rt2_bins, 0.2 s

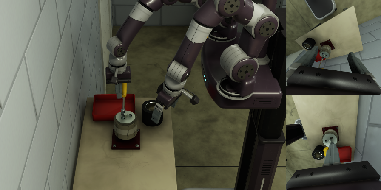R 483 37 278, 0 -1 -100, 100 8 0, 0. L 309 201 327, 18 -21 -96, 61 79 -6, 94. Base. Camera 385 1450 1367, 0 -79 -61, -100 0 0

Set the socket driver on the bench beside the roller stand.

0 134 122 146 130 128 123 146 128 128 128 128 128 128 0 128 128 128
